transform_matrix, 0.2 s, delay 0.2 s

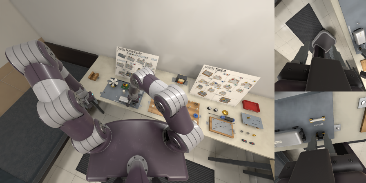R 386 21 50, 0 0 -100, -33 -94 0, 25. L 312 330 207, 0 1 -100, 47 -88 -1, 62. Base. Camera 21 -10 908, 49 0 -87, -1 -100 -1
right matrix: 0.944 -0.329 -0.002 0.386 -0.329 -0.944 0.004 0.021 -0.003 -0.003 -1.000 0.050; gripper: 0.025
left matrix: 0.883 0.470 0.001 0.312 0.470 -0.883 0.007 0.330 0.004 -0.005 -1.000 0.207; gripper: 0.062
base: 0.000 0.000 0.000

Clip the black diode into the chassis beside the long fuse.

right matrix: 0.944 -0.329 0.002 0.385 -0.329 -0.944 0.006 0.020 0.000 -0.007 -1.000 0.044; gripper: 0.000
left matrix: 0.883 0.470 0.002 0.312 0.470 -0.883 0.007 0.330 0.005 -0.006 -1.000 0.207
